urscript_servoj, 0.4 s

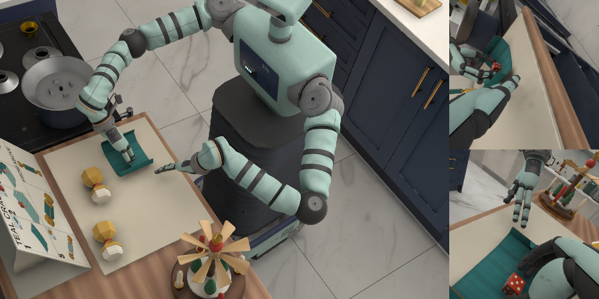R joints 77 34 -51 64 133 -95 -16, 556 -52 31, -23 1 -97, 3 100 0, 35, tips 13 16 105, 18 64 105, 3 63 105. L joints 59 58 -46 121 88 -85 23, 476 136 28, 19 22 -96, -41 90 13, 25, tips 47 -87 62, 22 -121 81, 4 -129 85. Torso joints 210. Base. Camera 1045 838 1433, -43 -42 -80, -79 60 11
servoj([1.3514, 0.5980, -0.8919, 1.1167, 2.3262, -1.6641, -0.2826]) # right
rq_move(143) # right
set_thumb([0.013, 0.016, 0.105]) # right
set_index([0.018, 0.064, 0.105]) # right
set_middle([0.003, 0.063, 0.105]) # right
servoj([1.0334, 1.0153, -0.7957, 2.1188, 1.5313, -1.4854, 0.4048]) # left
rq_move(176) # left
set_thumb([0.047, -0.087, 0.062]) # left
set_index([0.022, -0.121, 0.081]) # left
set_middle([0.004, -0.129, 0.085]) # left
set_torso([0.210])
set_base([0.000, 0.000, 0.0000])

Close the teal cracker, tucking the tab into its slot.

servoj([1.3919, 0.7222, -0.8749, 1.2921, 2.3468, -1.6684, -0.1391]) # right
rq_move(142) # right
set_thumb([0.013, 0.015, 0.105]) # right
servoj([1.0349, 1.0144, -0.7968, 2.1203, 1.5307, -1.4874, 0.4081]) # left
rq_move(175) # left
set_thumb([0.047, -0.088, 0.062]) # left
set_index([0.023, -0.121, 0.081]) # left
set_middle([0.003, -0.129, 0.086]) # left
set_base([0.000, 0.000, 0.0001])
